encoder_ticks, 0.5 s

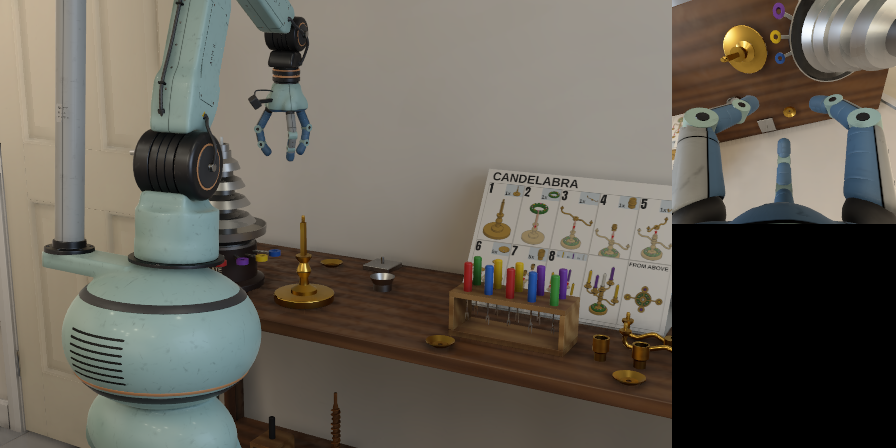R joints -10 9 107 1 57 -38, 432 83 306, 3 4 -100, 68 73 5, 66, tips 0 -41 147, 35 20 146, -35 20 146. Torso joints 304. Base. Camera -1218 -1047 626, 83 50 -24, 52 -85 0
1936,2151,3260,2063,2695,1619,66,0,-41,147,35,20,146,-35,20,146,304,0,0,2048

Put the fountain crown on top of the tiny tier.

2057,2272,3257,2072,2587,1484,66,0,-41,146,35,20,146,-36,20,146,304,0,0,2048
